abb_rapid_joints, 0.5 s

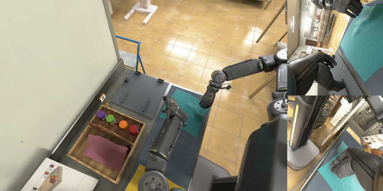R joints 55 93 -83 123 116 -53 -84, 298 -308 26, 1 0 -100, -9 100 0, 0, tips 12 37 102, 19 43 106, 3 41 105, -11 42 102, -23 44 92. L joints 85 11 -96 98 48 -48 9, 503 -143 111, 50 2 -87, -9 100 -3, 50, tips 13 -8 104, 18 -70 105, 3 -71 105, -11 -71 102, -23 -73 92. Torso joints 757. Base. Camera 391 239 857, 29 -44 -85, -86 -51 -3
T_ROB_R: MoveAbsJ [54.6,93.5,-83.2,122.8,116.3,-53.4,-84.4], vmax, fine, tool0;
T_ROB_R: g_MoveTo 0.0;
T_ROB_R: Set_thumb [11.9,37.0,102.5];
T_ROB_R: Set_index [18.8,43.2,105.9];
T_ROB_R: Set_middle [2.9,40.9,104.8];
T_ROB_R: Set_ring [-10.8,42.2,101.7];
T_ROB_R: Set_little [-22.9,43.7,92.0];
T_ROB_L: MoveAbsJ [84.6,11.0,-96.2,98.0,48.3,-47.8,8.8], vmax, fine, tool0;
T_ROB_L: g_MoveTo 49.7;
T_ROB_L: Set_thumb [12.5,-8.1,104.3];
T_ROB_L: Set_index [17.9,-70.3,105.0];
T_ROB_L: Set_middle [3.4,-70.6,104.8];
T_ROB_L: Set_ring [-10.5,-70.7,101.9];
T_ROB_L: Set_little [-22.7,-73.0,92.0];
Set_torso [756.7];
Set_base [0.0,0.0,0.0];

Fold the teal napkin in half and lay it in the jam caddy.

T_ROB_R: MoveAbsJ [53.5,92.6,-84.1,121.7,116.0,-52.2,-85.6], vmax, fine, tool0;
T_ROB_R: Set_thumb [13.4,44.3,100.0];
T_ROB_R: Set_index [17.7,37.7,103.7];
T_ROB_R: Set_middle [3.9,36.9,103.8];
T_ROB_R: Set_ring [-10.8,38.2,101.7];
T_ROB_R: Set_little [-22.9,39.7,92.0];
T_ROB_L: MoveAbsJ [84.6,10.9,-96.2,97.8,48.3,-47.8,8.7], vmax, fine, tool0;
T_ROB_L: g_MoveTo 50.2;
T_ROB_L: Set_thumb [12.6,-7.8,104.3];
T_ROB_L: Set_index [17.9,-70.5,105.0];
T_ROB_L: Set_middle [3.4,-70.0,104.9];
T_ROB_L: Set_ring [-10.5,-70.9,101.9];
T_ROB_L: Set_little [-22.6,-72.9,92.0];
Set_base [0.1,0.2,0.0];
